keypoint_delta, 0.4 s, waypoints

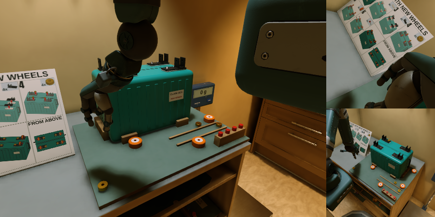R -161 227 406, -3 100 -3, -87 -1 50, 23, tips 15 20 124, 16 73 125, 6 43 74. Base. Camera 399, 0 41 91, 100 -1 0

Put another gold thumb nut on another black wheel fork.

R503608439519500518503502505t500500500i500499500m500500500 B500500500
